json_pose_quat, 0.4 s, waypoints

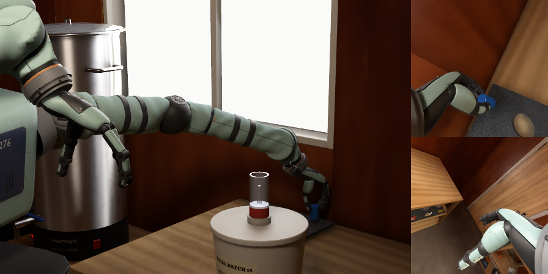R 415 -137 385, 0 0 -100, 100 0 0, 81, tips 13 -10 103, 18 89 104, 3 90 105. L 505 733 57, 0 0 -100, -70 -72 0, 18, tips 13 -23 105, 18 -55 106, 3 -54 106. Base. Camera 889 -842 638, -39 89 -24, 92 40 -2
{"right": {"position": [0.415, -0.137, 0.385], "rotation": [0.001, -0.707, -0.707, 0.001], "gripper": 0.081, "thumb": [0.013, -0.010, 0.103], "index": [0.018, 0.089, 0.104], "middle": [0.003, 0.090, 0.105]}, "left": {"position": [0.505, 0.733, 0.057], "rotation": [0.001, 0.926, -0.377, 0.001], "gripper": 0.018, "thumb": [0.013, -0.023, 0.105], "index": [0.018, -0.055, 0.106], "middle": [0.003, -0.054, 0.106]}, "base": [0.000, 0.000, 0.000]}

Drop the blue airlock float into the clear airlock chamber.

{"right": {"position": [0.415, -0.137, 0.386]}, "left": {"position": [0.503, 0.694, 0.113], "gripper": 0.001, "thumb": [0.014, -0.034, 0.102], "index": [0.018, -0.048, 0.104], "middle": [0.003, -0.052, 0.104]}}
